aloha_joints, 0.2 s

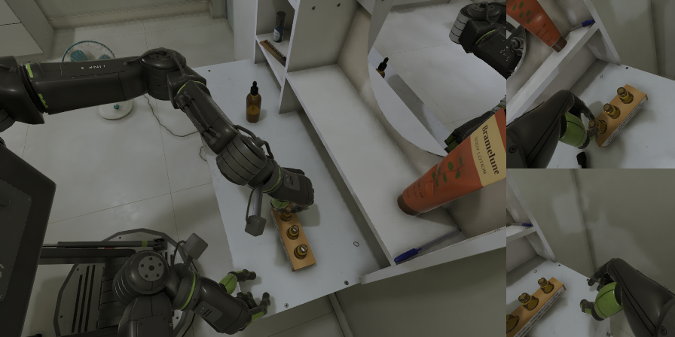R joints 77 33 -100 129 -159 111 -7, 468 -119 56, 65 29 -70, 41 -91 0, 17, tips 15 24 124, 15 69 125, 6 43 74, -10 40 66, -22 39 60. L joints 78 21 -79 92 46 -78 61, 568 25 65, 2 2 -100, -99 15 -2, 5, tips 15 -31 124, 16 -59 125, 7 -45 63, -10 -43 56, -22 -42 51. Torso joints 279. Base. Camera 428 -161 594, 13 50 -86, 98 -19 4
[1.365, 0.372, -1.380, 1.598, 0.795, -1.370, 1.066, 0.06, 0.015, -0.031, 0.124, 0.016, -0.059, 0.125, 0.007, -0.045, 0.063, -0.010, -0.043, 0.056, -0.022, -0.042, 0.051, 1.346, 0.571, -1.750, 2.248, -2.780, 1.936, -0.129, 0.18, 0.015, 0.024, 0.124, 0.015, 0.069, 0.125, 0.006, 0.043, 0.074, -0.010, 0.040, 0.066, -0.022, 0.039, 0.060, 0.279, 0.000, 0.000, 0.000]

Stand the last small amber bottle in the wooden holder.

[1.364, 0.372, -1.381, 1.597, 0.795, -1.370, 1.067, 0.11, 0.015, -0.027, 0.124, 0.015, -0.063, 0.125, 0.007, -0.045, 0.063, -0.010, -0.043, 0.056, -0.021, -0.041, 0.051, 1.346, 0.572, -1.750, 2.248, -2.780, 1.936, -0.129, 0.18, 0.015, 0.024, 0.124, 0.015, 0.069, 0.125, 0.006, 0.043, 0.074, -0.010, 0.040, 0.066, -0.021, 0.039, 0.060, 0.279, 0.000, 0.000, 0.000]
